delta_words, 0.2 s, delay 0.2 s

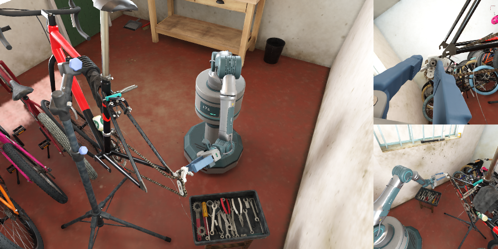R 4 877 539, -71 -24 -66, -57 75 34, 30. Camera 1845, 0 74 67, 100 1 0

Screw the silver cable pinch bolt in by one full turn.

R left 4 up 4 away 6 tipaway 36 cw 12 tipleft 34
